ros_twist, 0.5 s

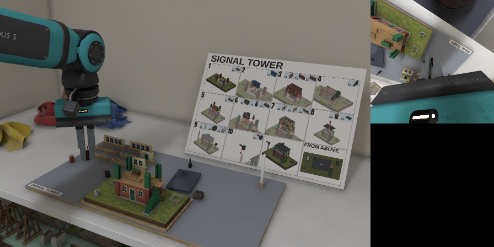R 555 -68 101, 1 1 -100, -52 86 0, 7. Camera -62 -475 450, 89 27 -36, 29 -96 2

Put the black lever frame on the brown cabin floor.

twist: {linear: {x: -0.028, y: -0.201, z: 0.049}, angular: {x: -0.01, y: 0.00, z: 1.33}}
gripper: {position: 0.000}
